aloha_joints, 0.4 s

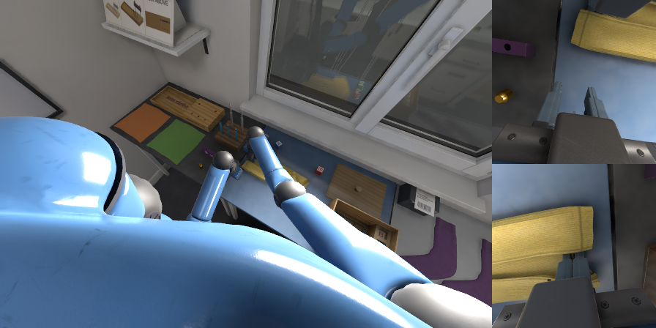R joints -38 40 44 0 -84 -129, 534 135 15, 0 0 -100, 24 97 0, 5. L joints -4 -12 124 3 -98 -10, 399 185 64, 24 -6 -97, -24 -97 1, 37. Torso joints 657. Base. Camera 91 22 805, 45 16 -88, 33 -94 0
[-0.062, -0.215, 2.159, 0.049, -1.704, -0.168, 0.39, -0.657, 0.696, 0.773, 0.001, -1.465, -2.243, 0.05, 0.657, 0.000, 0.000, 0.000]

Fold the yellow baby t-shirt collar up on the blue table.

[-0.062, -0.212, 2.157, 0.049, -1.705, -0.168, 0.39, -0.651, 0.683, 0.781, 0.001, -1.467, -2.248, 0.07, 0.657, 0.000, 0.000, 0.000]
